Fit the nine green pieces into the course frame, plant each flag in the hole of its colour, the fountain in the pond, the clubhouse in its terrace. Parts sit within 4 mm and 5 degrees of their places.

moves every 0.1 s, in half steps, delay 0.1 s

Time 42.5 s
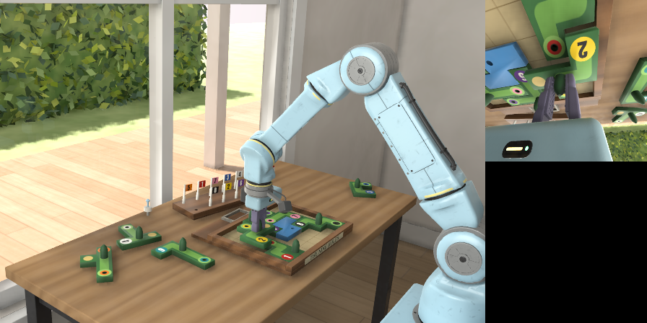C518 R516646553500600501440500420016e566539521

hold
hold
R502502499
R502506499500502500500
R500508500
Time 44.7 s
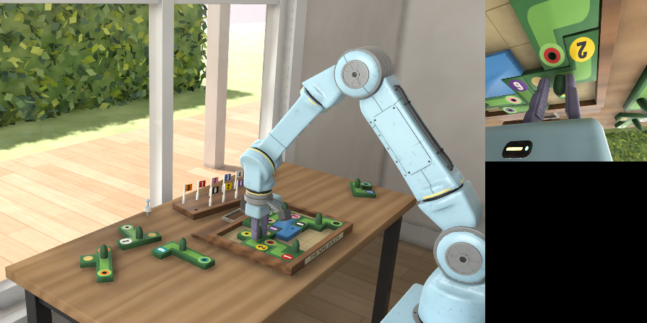C518 R516651553500600501439500421026e564541522

R494454496500498500500
R475430491503490503500
R450422485505480507500
R422442475507468512500
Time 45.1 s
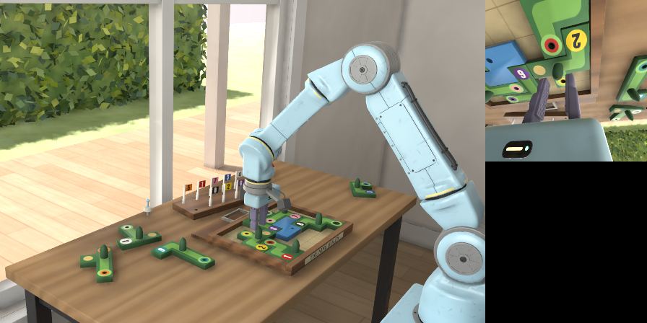C518 R514642552499600502442501419026e567537519

R400474471507458517500
R387500466507454517500
R385512466506454519500
R385516466504452520500
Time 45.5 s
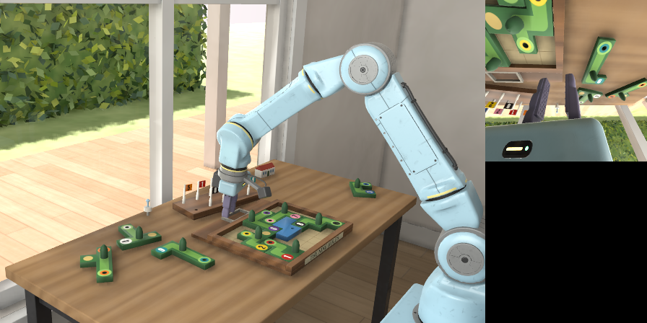C518 R494634546488599505467501405026e563539516

R388516468502452521500
R387518466501454522500
R387518466498454520500
R388518468498454520500
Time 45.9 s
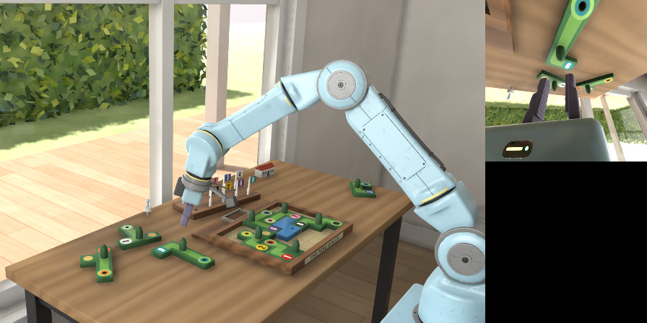C518 R469637538472596500503501400026e553549521

R386518468496454521500
R393516470493456520500
R399516472493458518500
R415514475493466514500
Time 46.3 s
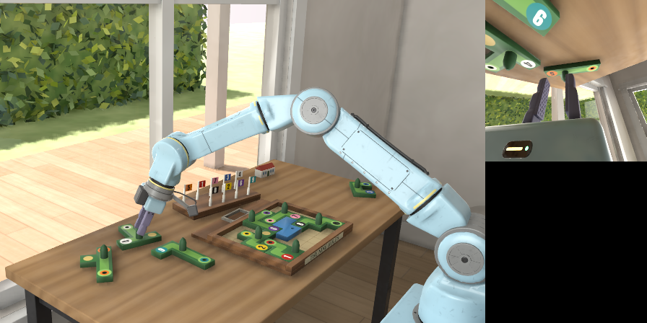C518 R445640531461591486537501407026e541567527

R433512481494472511500
R460508489497482508500
R483504496
hold
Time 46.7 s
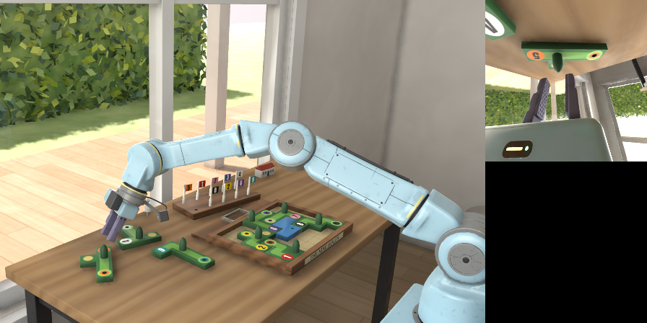C518 R431643527459587474555501417026e531584527

R501500502
hold
hold
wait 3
R497522499
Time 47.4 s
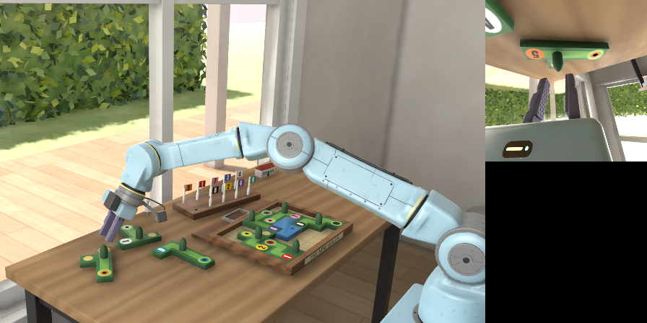C518 R430643527458587474555501417026e531585527

R494544496
R491550495
R491538495
R493522499
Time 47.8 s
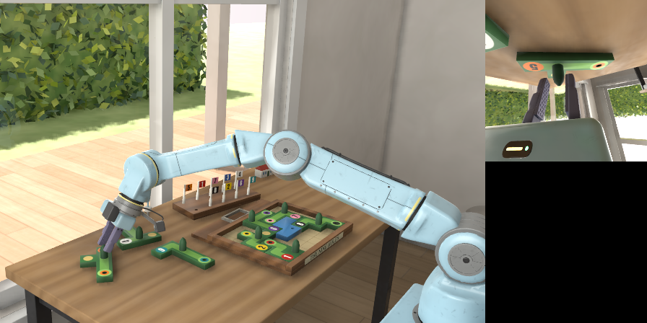C518 R429650527458587473555501417026e529589527

R495508504498500501474
hold
hold
hold
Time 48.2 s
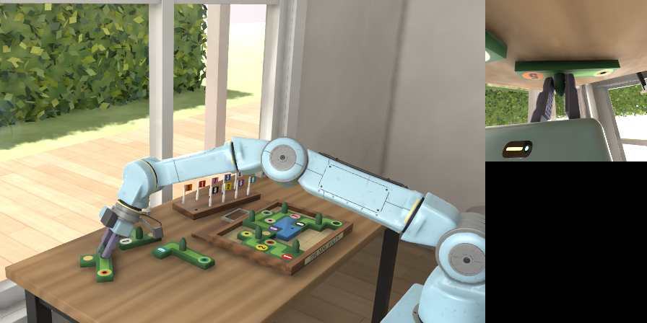C518 R428653527458587473555501417017e528592527

hold
hold
R502494499
R507474501500502500500
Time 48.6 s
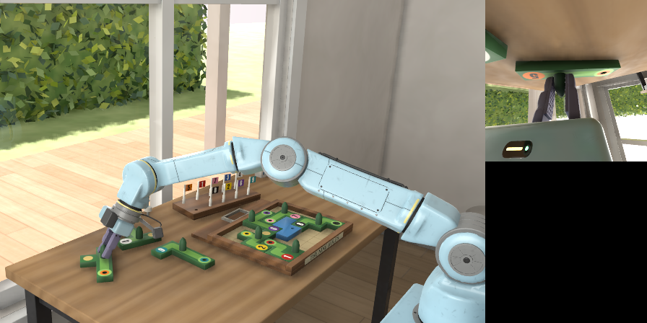C518 R428653527458587473555501417016e528592527

R518456506500504500500
R540456513500508500500
R561470520500512500500
R572474521500514500500
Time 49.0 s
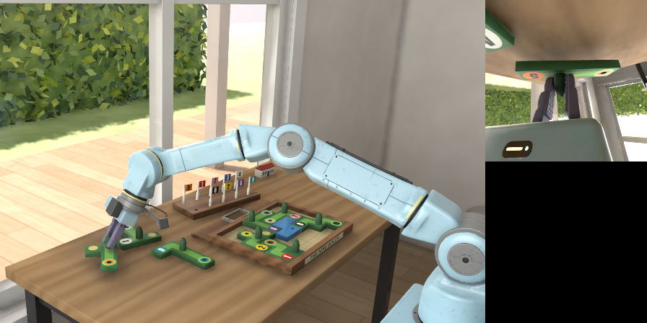C518 R433646528457587474552501415016e533583529

R584478523499516498500
R594482527499518498500
R602484530500520500500
R608484530500520500500
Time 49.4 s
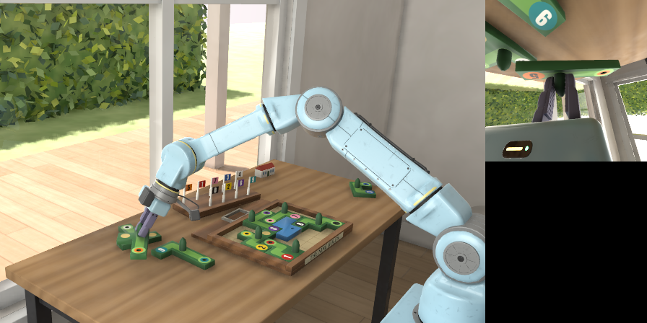C518 R451641533454586480541501409016e548563535

R614482532500520500500
R612482532499520498500
R609482531499520498500
R612482532499522498500
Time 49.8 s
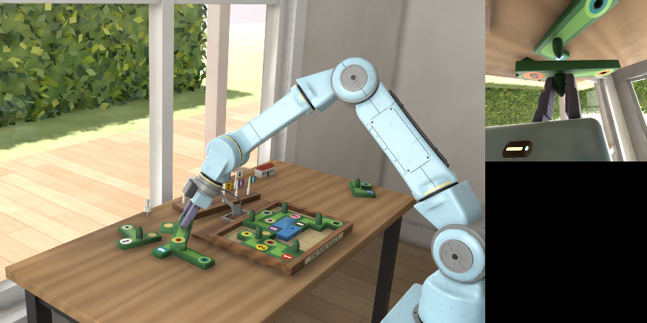C518 R475637540451586487527501404016e566547537

R612484532499522498500
R607484532500520500500
R610482533500520500500
R612482532500522500500
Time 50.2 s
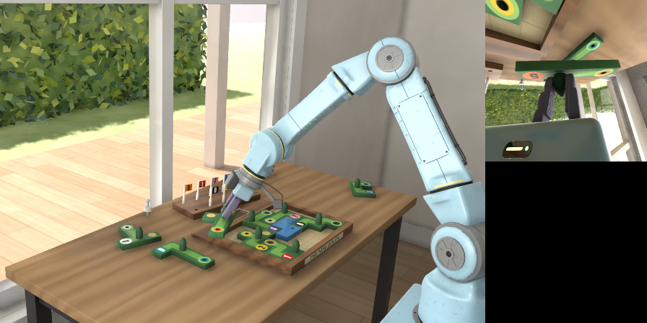C518 R499633547450586495510501401016e585536535

R609482531499522498500
R607482532499520498500
R606484533500520500500
R600486531500518500500
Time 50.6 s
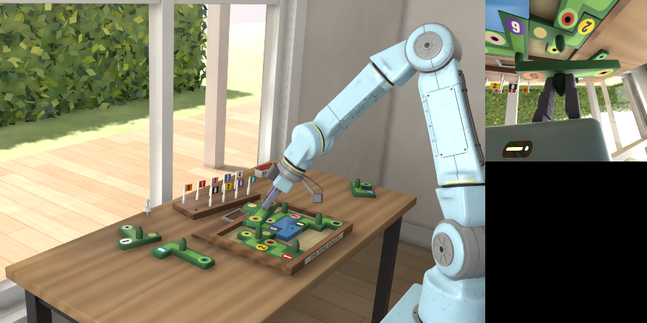C518 R523629554450587504494501400016e603528530

R595494529500518500500e560484472
R598504530500520500500
R595524529500518500500
R585554526500516500500
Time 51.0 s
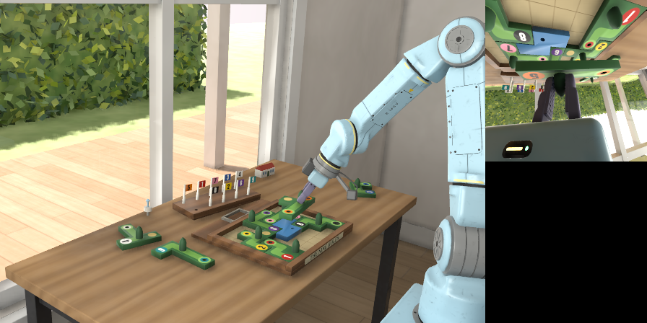C518 R545628560451586511479501402016e618525525

R561572520500512500500
R533570510
R512552503499502498500
R503526501
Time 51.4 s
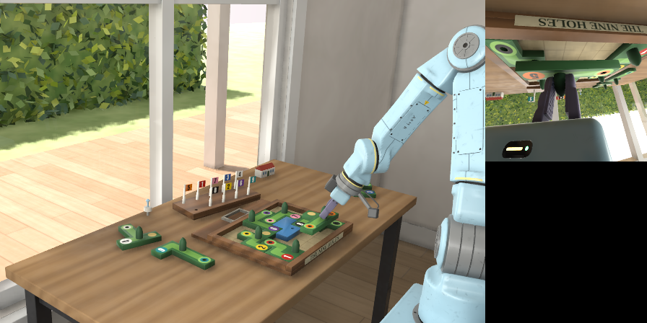C518 R559641565452586515471501404016e626531536

hold
hold
hold
R499504498
